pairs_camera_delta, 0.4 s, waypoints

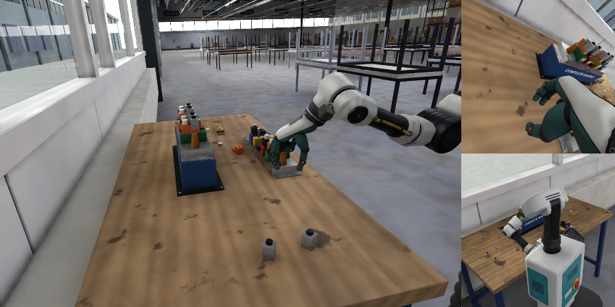R 156 30 766, 4 93 38, -94 -10 34, 41, tips 15 19 125, 24 75 125, 6 75 125, -10 41 66, -22 39 59. Base. Camera 1327, -4 -93 -37

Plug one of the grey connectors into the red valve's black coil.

position x=+18 y=+97 z=-131 rotation rx=+0.8 ry=+18.3 rz=+7.4 grip=-1 thumb thumb_x=+0 thumb_y=+0 thumb_z=+0 index index_x=+0 index_y=+0 index_z=+0 middle middle_x=+0 middle_y=+0 middle_z=+0 ring ring_x=+0 ring_y=+0 ring_z=+0 little little_x=+0 little_y=+0 little_z=-1 | base forward=+0 left=+0 turn_left=+0.0
